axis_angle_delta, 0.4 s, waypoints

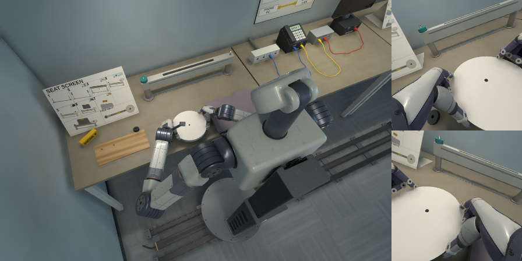R 446 58 844, 1 35 -94, 100 -1 0, 77, tips 14 -17 121, 15 107 123, 6 43 74, -10 40 66, -22 39 59. L 446 226 844, 0 -37 -93, -100 0 0, 77, tips 13 16 121, 15 -108 123, 6 -44 74, -10 -41 66, -21 -39 60. Base. Camera -175 381 1962, 45 -20 -87, -40 -92 1

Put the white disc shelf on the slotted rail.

right position: -0.3 1.0 0.3; rotation: 0.95 0.05 0.30 0.9; gripper: 6.2; thumb: 2.1 2.5 0.5; index: 0.6 -1.7 0.5; middle: 0.0 0.0 0.0; ring: 0.0 0.1 0.0; little: 0.0 0.0 0.0
left position: -0.2 -1.1 0.1; rotation: -0.97 -0.23 -0.04 0.8; gripper: 6.1; thumb: 2.0 -2.4 0.6; index: 0.6 1.9 0.5; middle: 0.0 0.0 0.0; ring: 0.0 0.0 0.0; little: 0.0 0.0 -0.1
base: 0.0 -0.6 0.0
